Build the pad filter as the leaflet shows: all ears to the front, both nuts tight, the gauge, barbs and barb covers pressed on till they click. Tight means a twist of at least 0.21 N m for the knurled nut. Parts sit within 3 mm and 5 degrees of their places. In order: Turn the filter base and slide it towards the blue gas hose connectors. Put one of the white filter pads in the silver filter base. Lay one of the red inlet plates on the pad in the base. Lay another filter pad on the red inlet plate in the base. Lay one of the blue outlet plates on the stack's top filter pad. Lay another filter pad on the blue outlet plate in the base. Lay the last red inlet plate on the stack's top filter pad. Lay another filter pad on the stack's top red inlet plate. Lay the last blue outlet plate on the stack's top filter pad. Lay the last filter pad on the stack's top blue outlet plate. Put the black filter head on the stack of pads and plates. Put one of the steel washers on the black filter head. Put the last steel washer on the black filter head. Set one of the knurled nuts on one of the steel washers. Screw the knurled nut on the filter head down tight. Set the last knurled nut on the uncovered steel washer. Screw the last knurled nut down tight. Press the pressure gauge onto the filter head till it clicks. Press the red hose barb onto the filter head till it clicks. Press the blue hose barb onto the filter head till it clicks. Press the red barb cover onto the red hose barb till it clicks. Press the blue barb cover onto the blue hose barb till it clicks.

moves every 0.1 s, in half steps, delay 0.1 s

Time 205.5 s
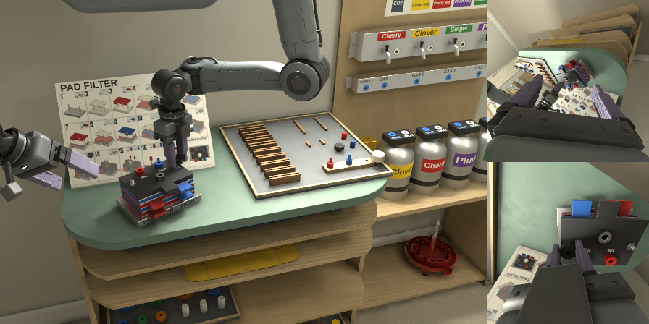C531 R455658514500600500431500428030e536591497 L417624444549573547413543524094e326537441

R499500503500608500500
R499500503500608500500
R501500502500608500500
R502500503500608500500
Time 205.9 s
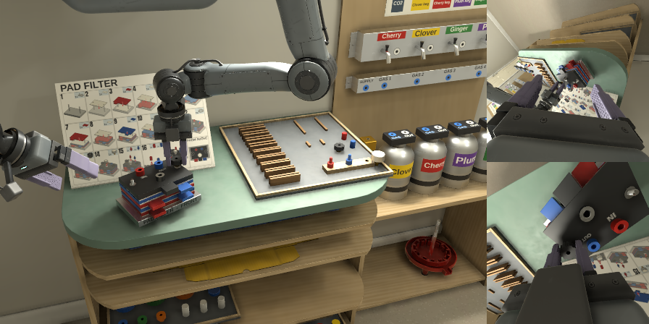C531 R455658514500600500400500502030e540589495 L417624444549573547413543524094e326537441

R502500503500608500500
R502500503500608500500
R502500503500608500500
R504500502500608500500
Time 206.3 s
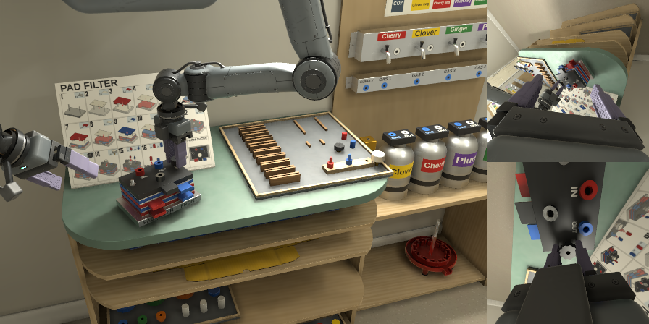C531 R455658514500600500434500575030e542589494 L417624444549573547413543524094e326537441

R504500502500606500500
R504500502500608500500
R503500501500608500500
R504500500499608498500
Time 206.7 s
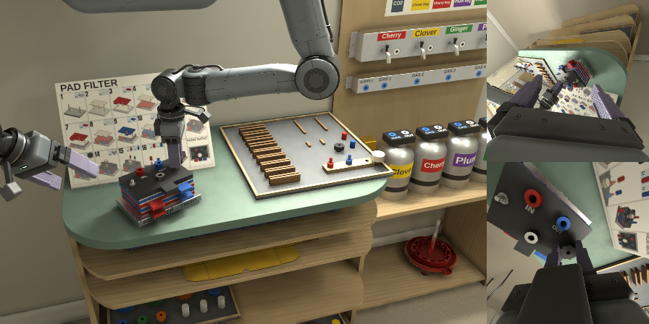C531 R455658514499600500510500599030e542588493 L417624444549573547413543524094e326537441

R504500500499608498500
R504500500499608498500
R504502500499608498500
R503502498499608498500e476508499
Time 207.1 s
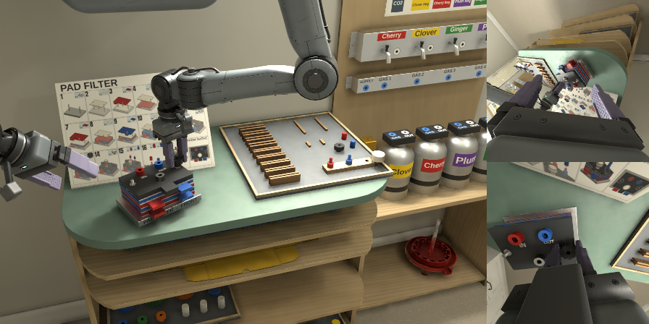C531 R455658514500600500581500559030e541589494 L417624444549573547413543524094e326537441

R503502498500608500500
R502502499500606500500
R502502499497606499500
R502502499498608501500
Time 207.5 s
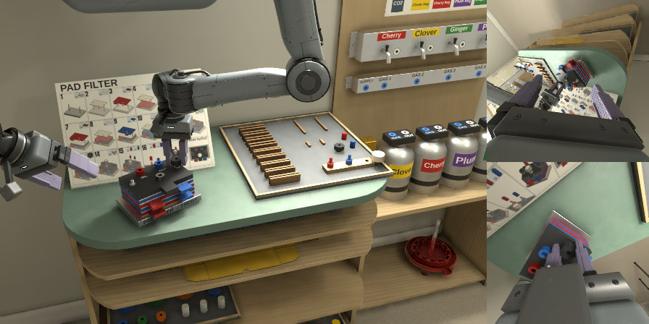C531 R455658514500600501598500481030e536590494 L417624444549573547413543524094e326537441

R501502497500608500500e483504492
R501502497500608500500e497502499
R499502498500602500500e499500498
R500502500500594500500e499500498
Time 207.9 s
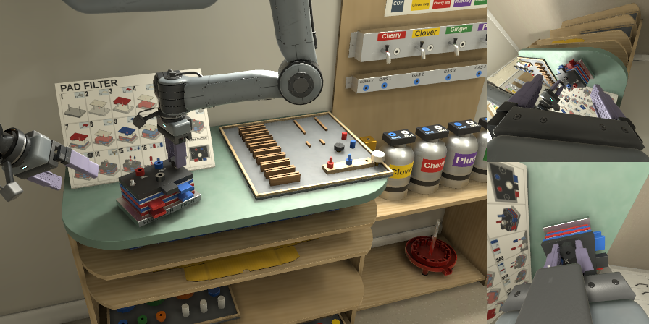C531 R456658514500600500552500415030e532591493 L417625444549573547413543524094e326537441

R500502500500578500500
R500502500500558500500e498500497
R500502500500532500500
R500500500500510500500
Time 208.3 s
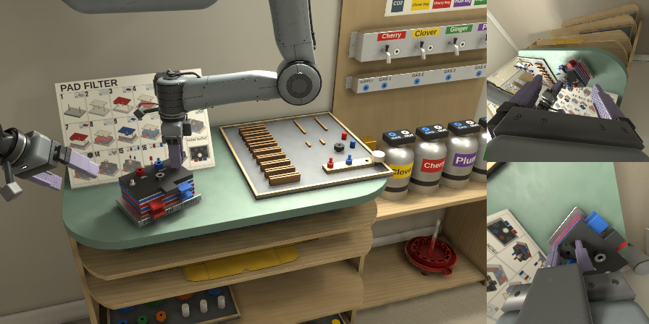C531 R456658514500600500494500400030e532591492 L417624444549573547413543524094e325537441

hold
R500500500500500500500
R500500500500500500512
hold
hold
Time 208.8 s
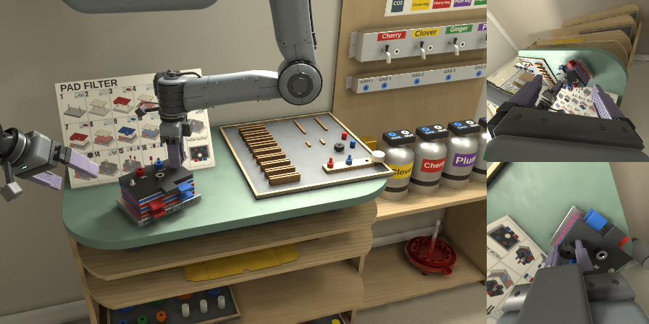C531 R456658514500600500489500401030e532591492 L417624444549573547413543524094e326537441

hold
hold
hold
R498500501500498500500
R498500501500482500500
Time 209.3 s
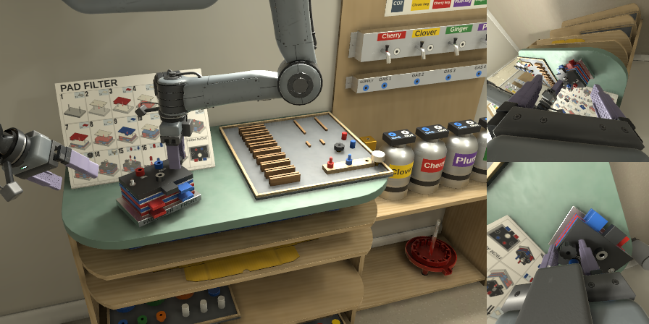C531 R456658514500600500489500401042e532591492 L417624444549573547413543524094e326537441

R500500500500462500500
R502500499500440500500
R500500500500420500500
R500500500500404500500
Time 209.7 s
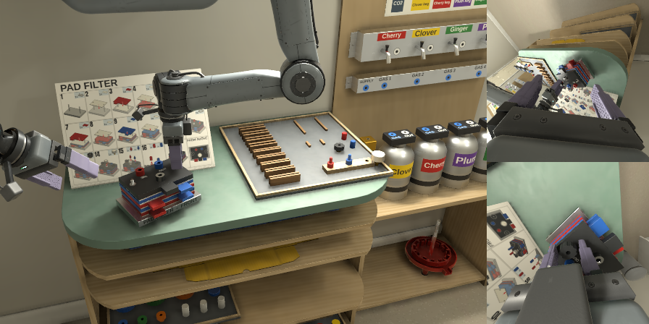C531 R455658514500600500517500401042e534591493 L417624444549573547413543524094e326537441

R500500500500396500500
R502500499500394500500
R500498500498394501500
R500498500498394501500
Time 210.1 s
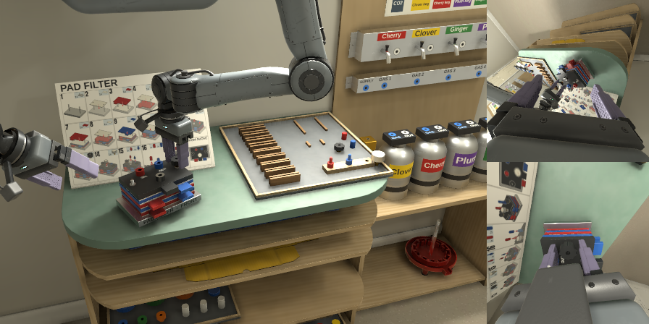C531 R455658514500600501581500442042e539590495 L417624444549573547413543524094e325537441

R500500500500392500500
R500500500500392500500
R500500500500394500500
R500500500498394501500
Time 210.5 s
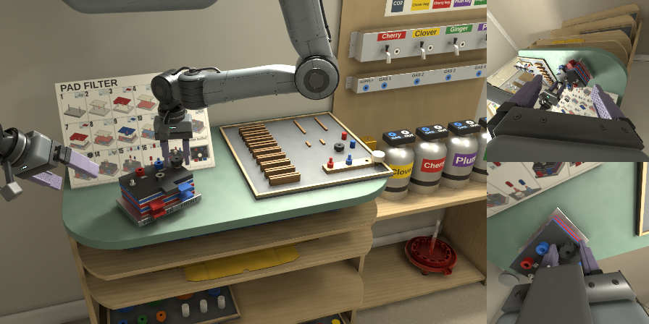C531 R456658514500600500598500520042e542589494 L417624444549573547413543524094e325537441

R500500500498394501500
R499500498500392500500
R500500500500392500500
R499500503500394500500
